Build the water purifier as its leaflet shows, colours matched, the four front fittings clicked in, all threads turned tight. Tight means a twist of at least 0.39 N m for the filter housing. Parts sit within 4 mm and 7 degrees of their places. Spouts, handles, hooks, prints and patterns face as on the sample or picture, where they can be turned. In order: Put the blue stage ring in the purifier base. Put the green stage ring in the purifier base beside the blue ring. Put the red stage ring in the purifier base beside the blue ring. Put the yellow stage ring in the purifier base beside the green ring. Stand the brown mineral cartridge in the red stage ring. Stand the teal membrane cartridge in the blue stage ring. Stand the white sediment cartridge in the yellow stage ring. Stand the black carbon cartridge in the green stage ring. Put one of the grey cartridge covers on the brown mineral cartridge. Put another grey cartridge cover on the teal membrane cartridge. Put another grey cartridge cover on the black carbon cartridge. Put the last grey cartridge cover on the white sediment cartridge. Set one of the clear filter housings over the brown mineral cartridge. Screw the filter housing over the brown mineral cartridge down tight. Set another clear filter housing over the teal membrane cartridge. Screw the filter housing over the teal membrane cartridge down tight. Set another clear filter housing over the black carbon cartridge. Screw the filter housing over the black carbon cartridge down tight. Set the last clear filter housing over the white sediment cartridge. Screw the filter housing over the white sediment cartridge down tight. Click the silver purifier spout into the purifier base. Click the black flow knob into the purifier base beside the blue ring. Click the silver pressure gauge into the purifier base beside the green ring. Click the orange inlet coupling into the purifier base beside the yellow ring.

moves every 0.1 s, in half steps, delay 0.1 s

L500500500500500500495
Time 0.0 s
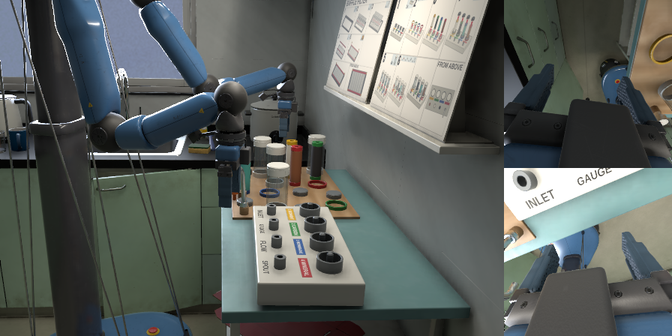C516 R487596501500600500485500401094e414562520 L531596683500600500485500401094e459549651

R500496498499500496500 L496494493
R499492494498502492500 L493486481500498498481
R494490485497506488500 L486482462499498494500
R488490470496512483500 L479478441499496490474
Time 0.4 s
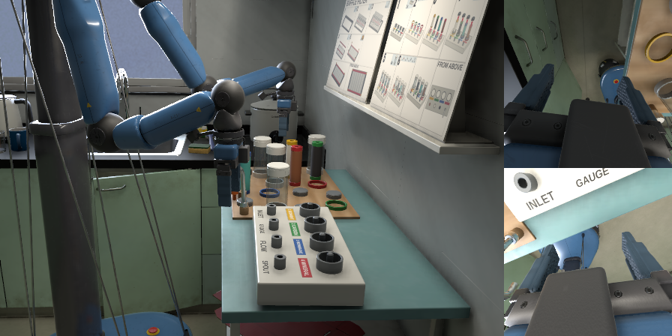C516 R487595500504600499484499401094e412562520 L530594680501600500486500401092e458549650

R477488450496518484500 L470474423499494488500
R466484432497526488500 L467470411498494486500
R462480423497532488500 L466468406498494484500
R461480421495532487500 L466468406498492484500
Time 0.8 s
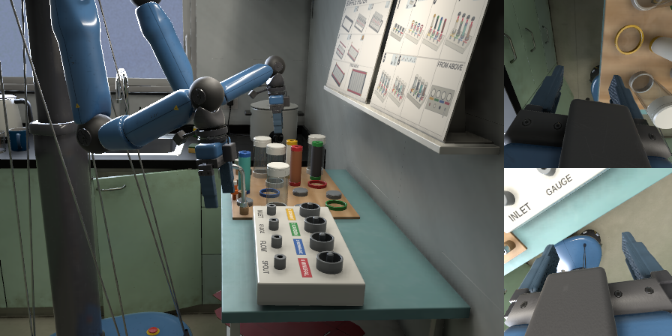C516 R482591488514599495467500405094e406563521 L524588663512599500490501401068e447556642

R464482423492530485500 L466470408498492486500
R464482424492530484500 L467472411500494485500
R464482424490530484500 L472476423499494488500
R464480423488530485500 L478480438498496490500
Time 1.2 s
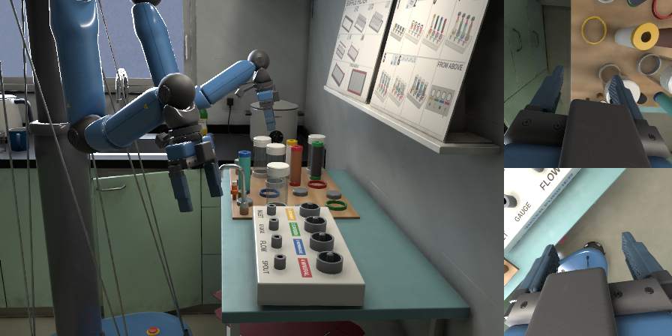C516 R474587470524596485446501416094e401563522 L516581642523597501495502400068e434561634

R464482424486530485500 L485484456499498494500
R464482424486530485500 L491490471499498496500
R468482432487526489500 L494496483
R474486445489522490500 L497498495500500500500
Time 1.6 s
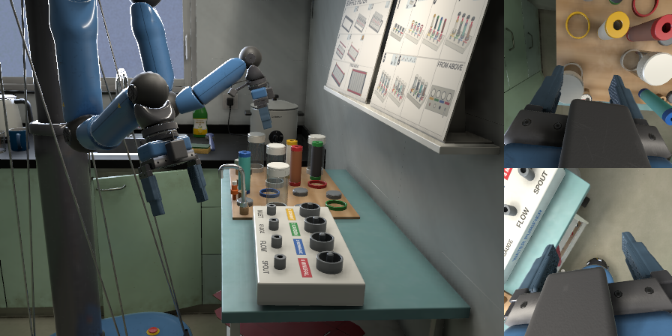C516 R465583453530591470429500430094e398563523 L513578634528596501498501400068e428562631

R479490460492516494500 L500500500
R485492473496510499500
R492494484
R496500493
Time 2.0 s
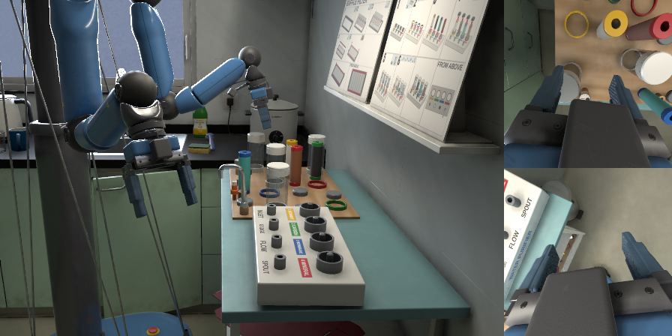C516 R461581445529588463422500438094e398563523 L513578633528596501498501400068e428562631

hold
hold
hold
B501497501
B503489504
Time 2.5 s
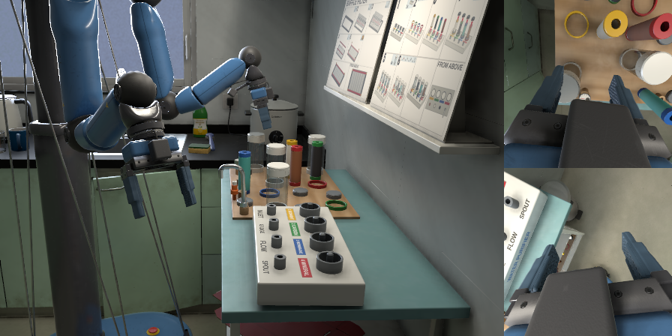C516 R461581445529588463422500438094e398563523 L513578633528596501498501400068e428562631

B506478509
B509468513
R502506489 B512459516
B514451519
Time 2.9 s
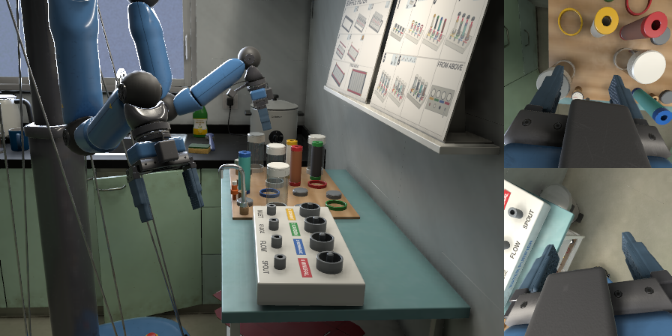C516 R466581437530588463424499436094e401563514 L513578627528596501501501400068e428562623

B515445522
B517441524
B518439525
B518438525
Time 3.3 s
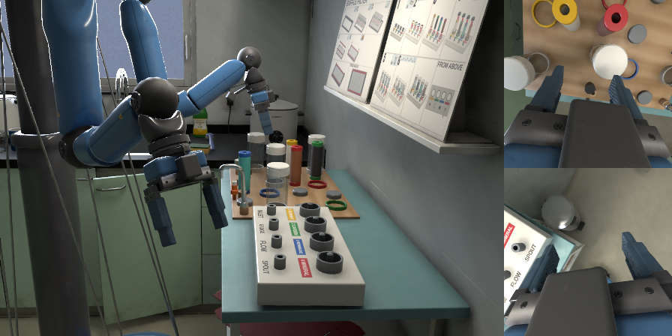C516 R480581416533588466428500430094e408563491 L513578609527596503508501400068e428562601

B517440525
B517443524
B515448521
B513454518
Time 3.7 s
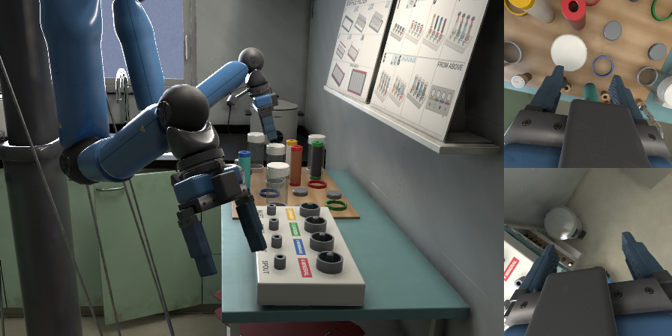C516 R496582396535588469434500425094e419563465 L514578590527596506515502401068e430562577

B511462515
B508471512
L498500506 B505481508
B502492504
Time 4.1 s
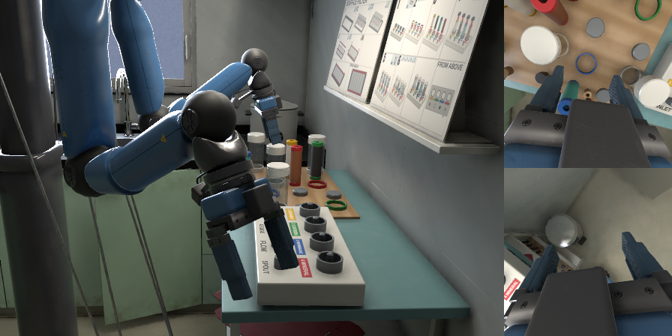C516 R506582384536588470437500422094e427563449 L516578580527596507519502402068e433562561

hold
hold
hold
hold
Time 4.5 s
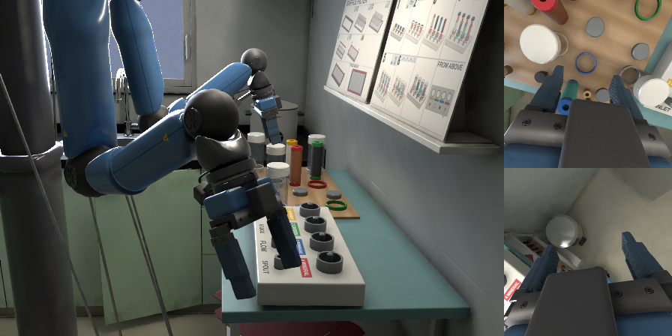C516 R507581385537588470437500422094e428563447 L516578580527596507520501402068e433562559

hold
L502516494500500504500 B500500500
L500536496498500508500
L498560500496500512500
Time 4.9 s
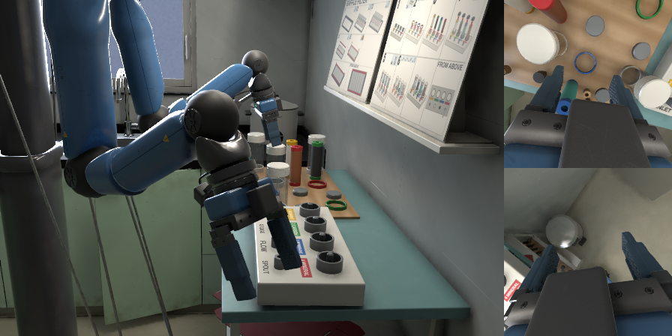C516 R507582384537588470437500422094e428563447 L516581579525597507520502402068e433562559

L496582502494500518500
L496596498495500522500
L498598496495500522500
L496588494495500520500
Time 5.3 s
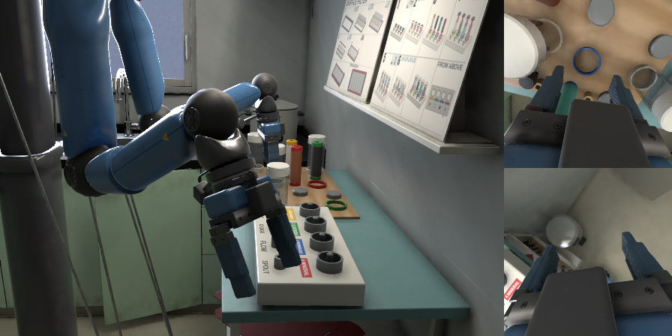C516 R507581385537588470437500422094e428563447 L515600580510599503520501402068e434562559

L496568496496500516500
L498546500498500508500
L498530500
L496514500
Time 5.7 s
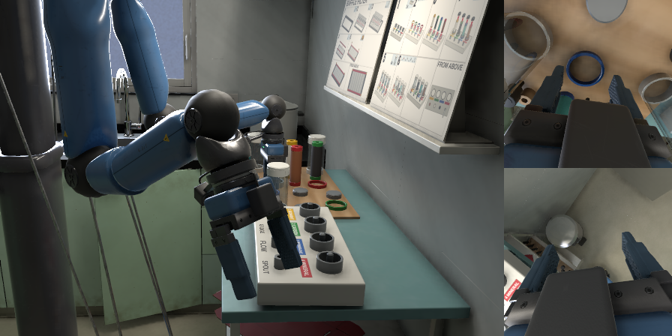C516 R507581385537588470437500422094e428563447 L515614579500600500520500402068e437561560

L498504500500500500500
hold
hold
L500510502
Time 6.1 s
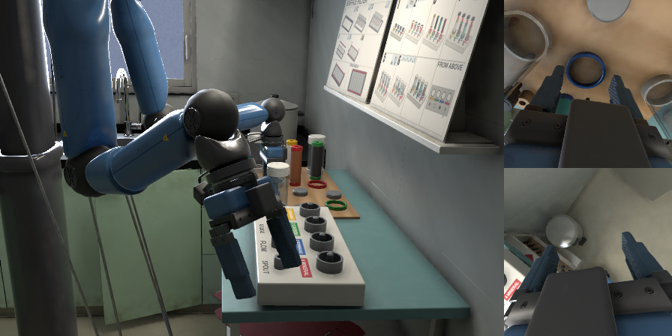C516 R507581385537588470437500422094e428563447 L515615579500600500520500402068e437561560

L500520504
L498524502
L500524500
hold
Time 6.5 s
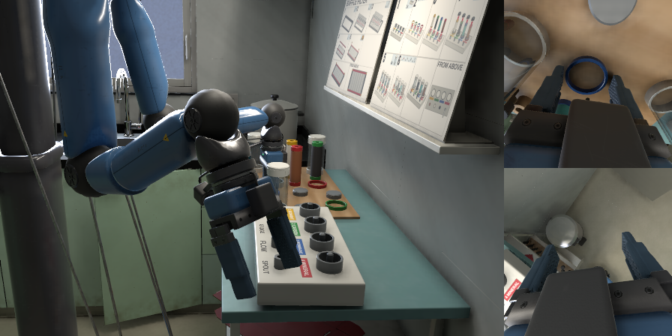C516 R507581385537588470437500422094e428563447 L514619579500600500520500402068e437561560

L500504500
hold
L498500500500500500489
hold
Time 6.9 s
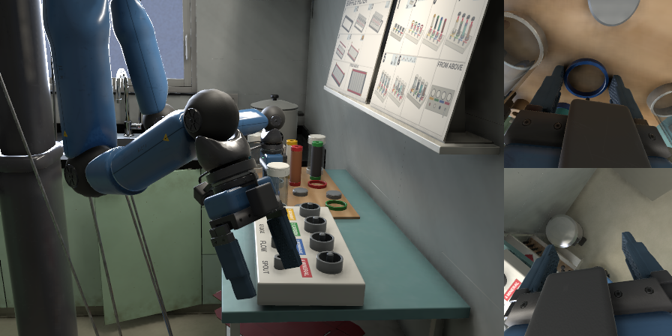C516 R507581385537588470437500422094e428563447 L515621579500600500520500402068e437561560

hold
hold
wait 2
L500484500
L502464500
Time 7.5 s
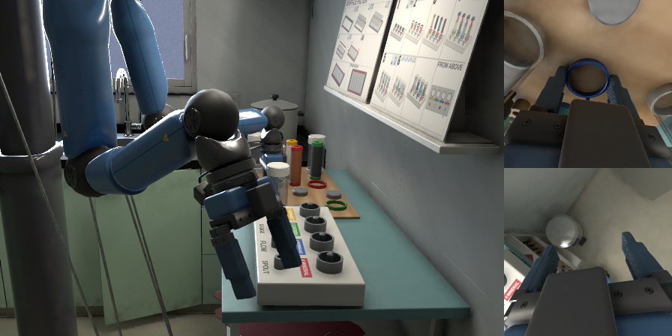C516 R507581385537588470437500422094e428563447 L514620579500600500520500402061e437561560

L502442500502500496500
L502424500502500490500
L504410502504500484500
L506398502505500478500
